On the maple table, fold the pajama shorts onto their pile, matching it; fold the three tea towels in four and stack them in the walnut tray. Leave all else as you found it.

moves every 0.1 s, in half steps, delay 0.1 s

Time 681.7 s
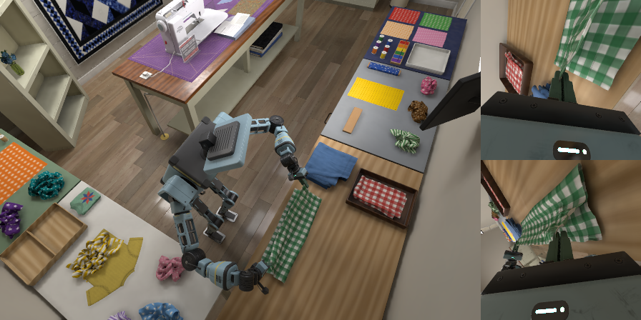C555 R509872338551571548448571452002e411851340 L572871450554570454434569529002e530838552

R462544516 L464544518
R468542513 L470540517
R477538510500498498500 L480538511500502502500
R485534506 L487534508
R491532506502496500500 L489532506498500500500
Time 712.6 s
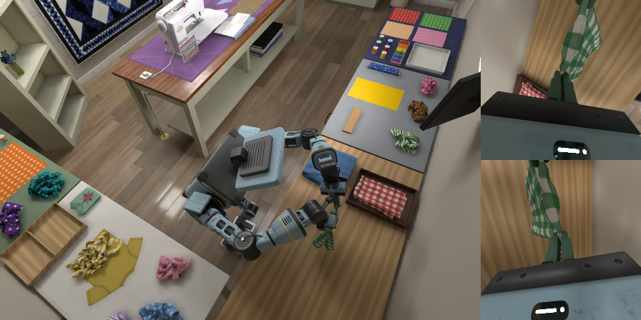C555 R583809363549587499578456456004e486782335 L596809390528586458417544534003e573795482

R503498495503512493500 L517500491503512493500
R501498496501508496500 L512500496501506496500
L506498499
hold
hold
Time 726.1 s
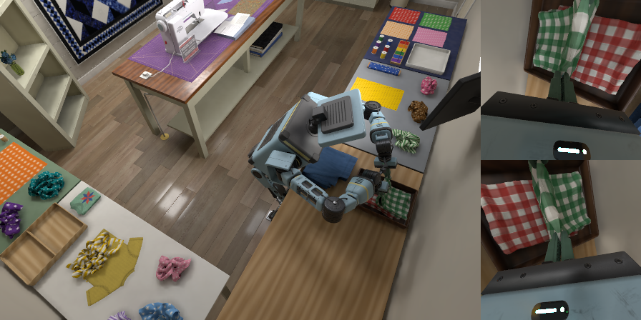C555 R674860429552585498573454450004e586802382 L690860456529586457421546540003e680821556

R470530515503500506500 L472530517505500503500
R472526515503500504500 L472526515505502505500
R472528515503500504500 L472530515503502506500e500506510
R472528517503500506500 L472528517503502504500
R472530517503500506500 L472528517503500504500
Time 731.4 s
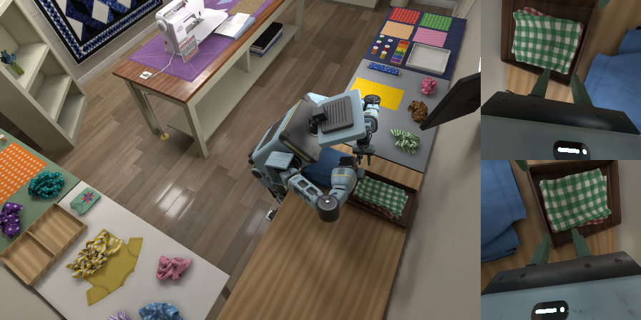C555 R643849447546589502576461448041e578793379 L659849474522589461419539543041e680815563

L511490520500490502500
L515486528500486502497
L520482535501482504500e495482533
L523478543501480506500
L526474550501476504500
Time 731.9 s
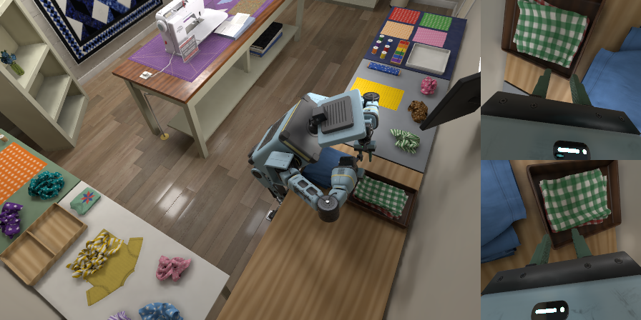C555 R643849447546589502576461448041e578793379 L663845481524590464413537533038e679811571

L529474556501472504500
L534474559501470504500
L534472561499468504500
L534472563499468504500
L534472563499466504500
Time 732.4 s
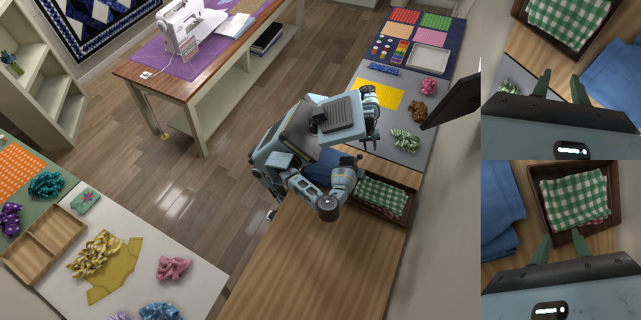C555 R643849447546589502576461448041e578793379 L670839495529591470406533511038e677809582

L534474563499466504500
L534476561498466502500
L534480559498466502500e477490546
L531484556498466502497
L527488552496468501497
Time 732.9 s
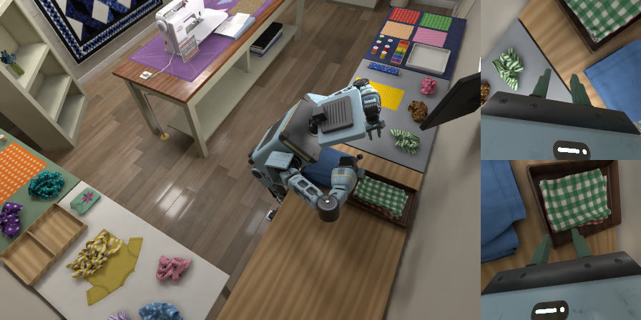C555 R643849447546589502576461448041e578792379 L680832512534591478407530480038e671808596

L524494547496470501500
L523496545496470501500
L521500541496470499500
L519500542496470499500
L519500542494468499500
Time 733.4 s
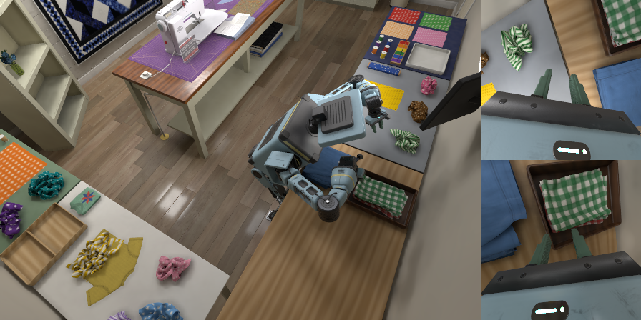C555 R643849447546589502576461448041e578792379 L687830526539591486418528451035e665809606

L521500543491466497500
L519500544491466497500
L519500544491466497500
L517500544491464495500
L517500544489464496500
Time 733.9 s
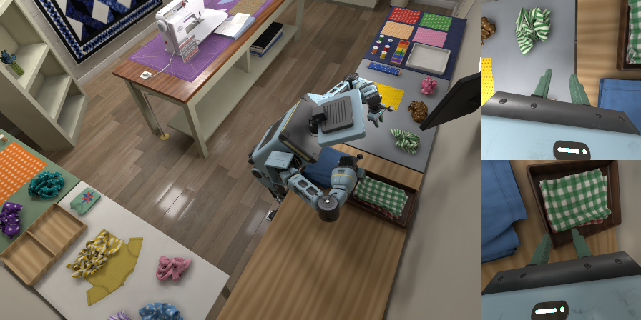C555 R643849447546589502576461448041e578792379 L691830536544589491436525428035e660810612

L517500544489464496500
L515500544489464494500
L515500542489466494500
L515500540487468494500
L514498538487468494500
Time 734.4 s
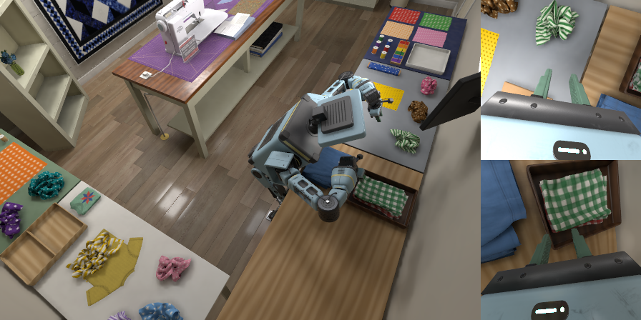C555 R643849447546589502576461448041e578792379 L696830548550586498465519408035e654812619

L512498537489470494500
L512500535489472494500
L511502531489474494500
L509500529491476493500
L508500527491480493500
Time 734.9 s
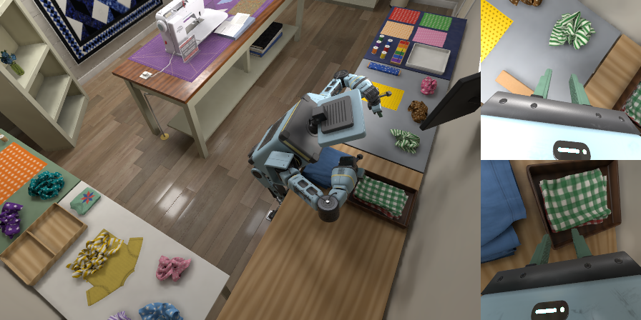C555 R643849447546589502576461448041e578792379 L699830558555583503494508400035e647813625

L508500523491482495500
L505500519493484497500
L504500514493488497500
L504500510495492497500
L503500508
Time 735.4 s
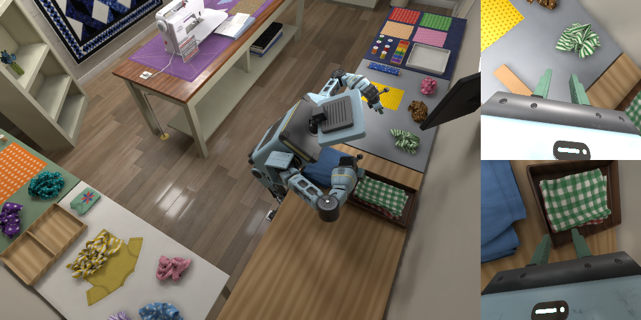C555 R643849447546589502576461448041e578792379 L701830563558581506508501400035e643813628

L501500504500498500500
L500500500
hold
hold
L508506501500502502500
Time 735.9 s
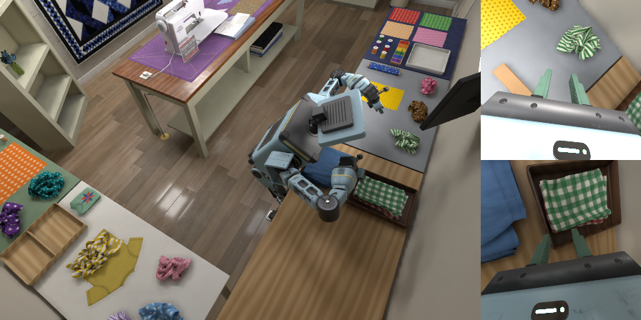C555 R643849447546589502576461448041e578792379 L701830564558581506511500401035e643813628

L517516503501504504500
L531530505501508506500
L544542507504512510500
L556552507504516514500
L564560508503518516500
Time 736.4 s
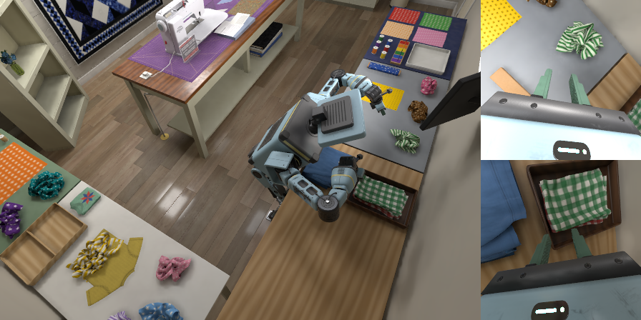C555 R643849447546589502576461448041e578792379 L709838565553584504503503400035e644815627

L572566509503520516500
L577570510503522516503
L577572510503522516500
L577572510503522516500e540508469
L575568510501522516500e543506463
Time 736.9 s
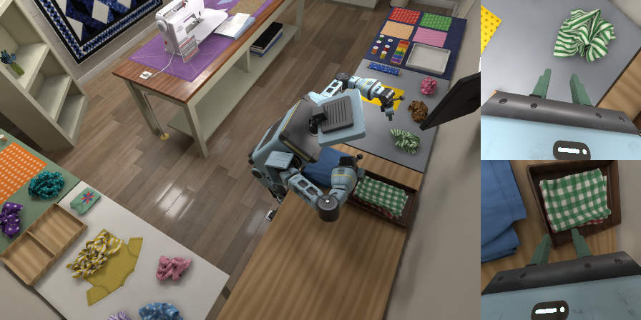C555 R643849447546589502576461448041e578792379 L729856568539592497484504401038e652817621

L570560509500522514500
L560554507500518510500
L550544506499516508500
L535532505499512506500
L523520502499506504500
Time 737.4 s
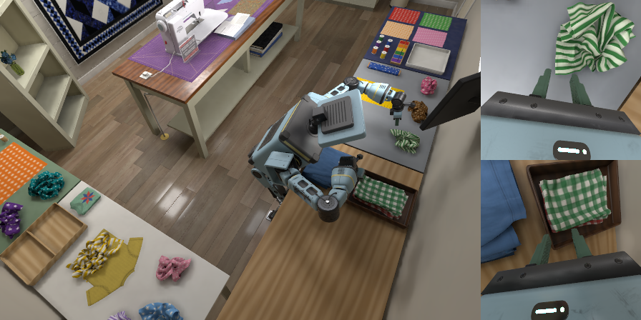C555 R643849447546589502576461448041e578793379 L744870570528596491467501405038e661820612

R500500500 L510508500500502502500
L504502499
hold
hold
L500504500
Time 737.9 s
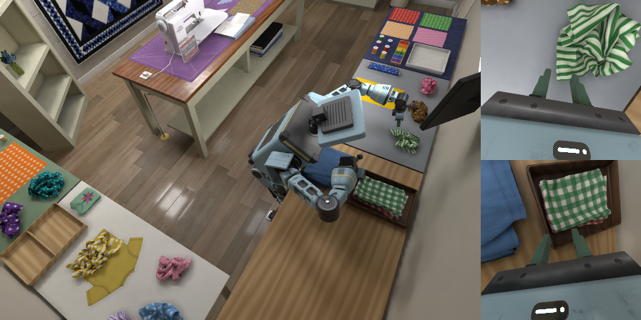C555 R643849447546589502576461448041e578793379 L747873570526596490465500406038e663821609

L500510500
L500518500
L500522500
L500520500
L500516500
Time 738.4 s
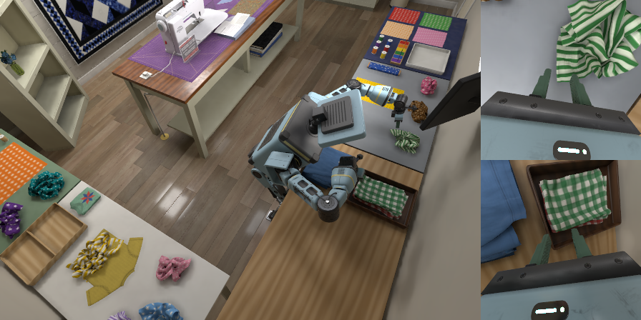C555 R643849447546589502576461448041e578793379 L747877570526596490465500406038e663822609

hold
hold
hold
L500506500
L500512500
L500518500
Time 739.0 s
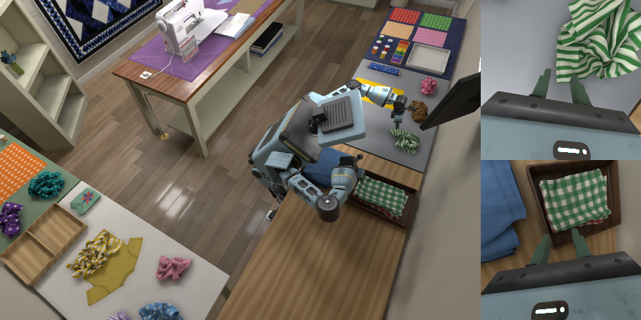C555 R643849447546589502576461448041e578793379 L747879570526596490465500406038e663822609

L500522500
L500520500
L500514500
L500508500
hold
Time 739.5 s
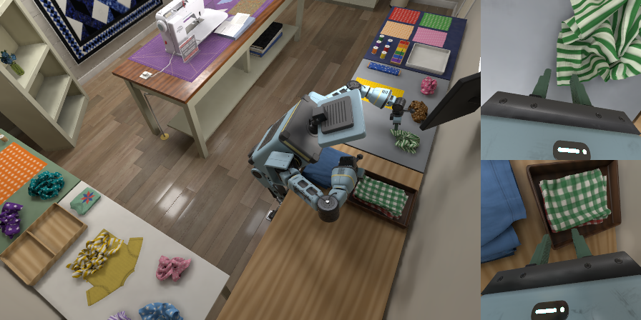C555 R643849447546589502576461448041e578793379 L747883570526596490465500406038e663824609

hold
hold
L500502500
L500508500
L500514500
L500516500
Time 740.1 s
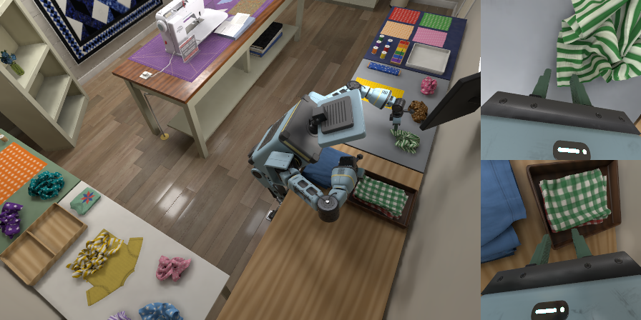C555 R643849447546589502576461448041e578793379 L747885570526596490465500406038e664824608

L500514500
L500510500
L500506500
hold
hold
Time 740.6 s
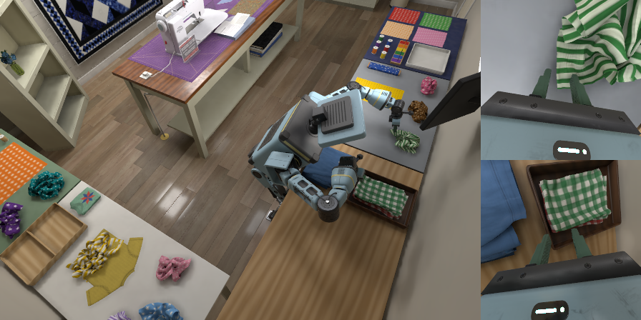C555 R643849447546589502576461448041e578793379 L747888570526596490465500406038e664825608

hold
L498504498
L497508494
L497510494
L499510494
L499506496
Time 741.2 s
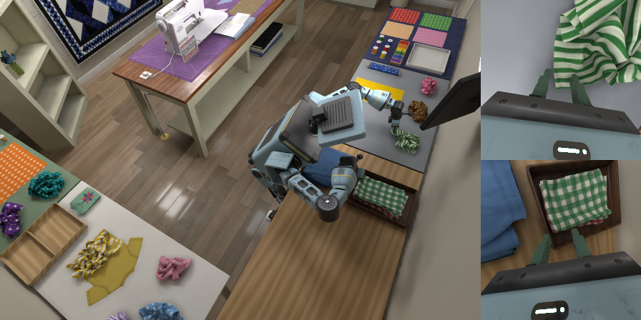C555 R643849447546589502576461448041e578793379 L747890569526596490465500406038e664826608

hold
hold
L500504500
L500506500
L500508500
L500506500
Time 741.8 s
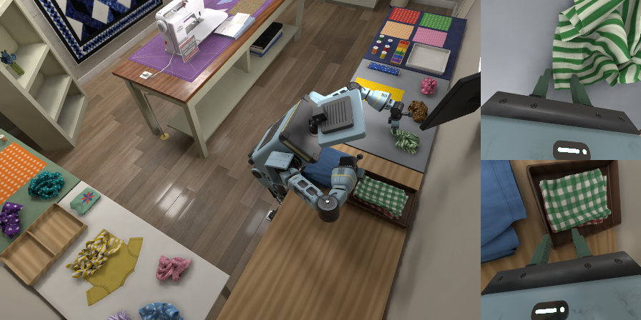C555 R643849447546589502576461448041e578793379 L747891569526596490465500406038e664826608

L500504500
hold
hold
L500496500
L498492500
L498484502
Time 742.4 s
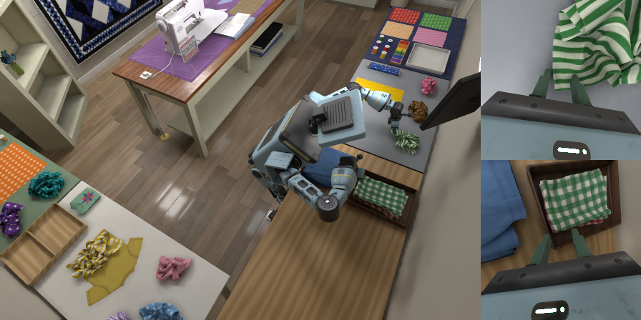C555 R643849447546589502576461448041e578793379 L747891569526596490465500406038e664826608

L498478502
L498474502
L498474502
L499474504
L498474502
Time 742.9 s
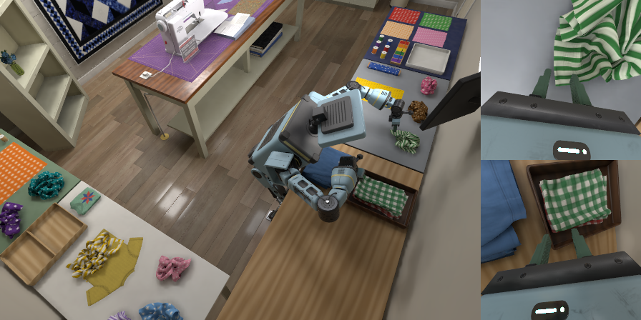C555 R643849447546589502576461448041e578793379 L746886570526596490465500406038e663825609

L498476502e497486505
L498482502
L502486502500502500500
L502490502500504498500
L505490503500508498500
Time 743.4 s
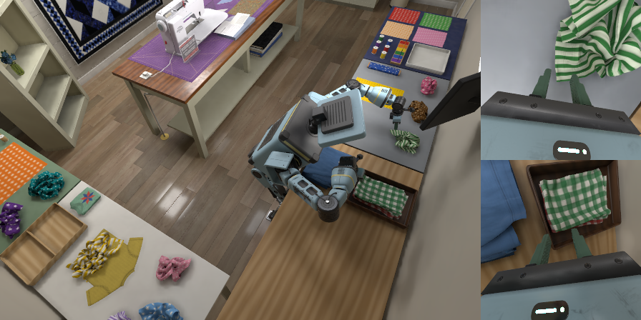C555 R643849447546589502576461448041e578793379 L746880570526596490464500407038e663822610

L505490503502510498500
L506490501501514496500
L506492501501518494500
L507492503501520494500
L507492503503522493500
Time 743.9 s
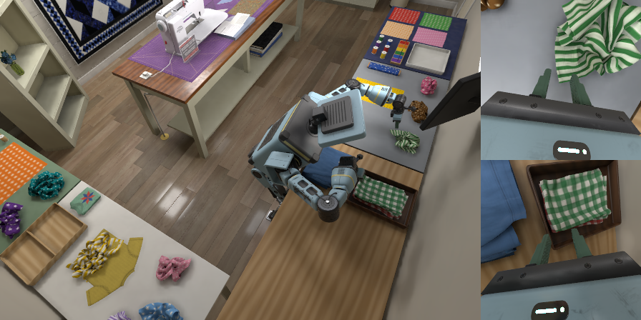C555 R643849447546589502576461448041e578793379 L747877571528595488454502411038e662822610

L509490503503524491500
L510490500502526489500
L511492502504528489500
L511492502504530489500
L511492502504530487500
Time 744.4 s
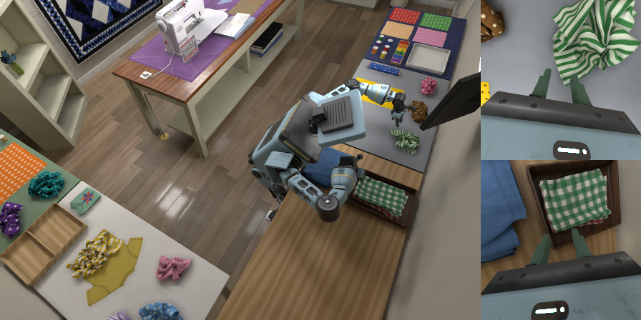C555 R643849447546589502576461448041e578793379 L750875572533593483433510426038e661822612

L511492502504532487500
L511492502506532487500
L512492502508534485500
L512492502508534485500
L512492502507534483500
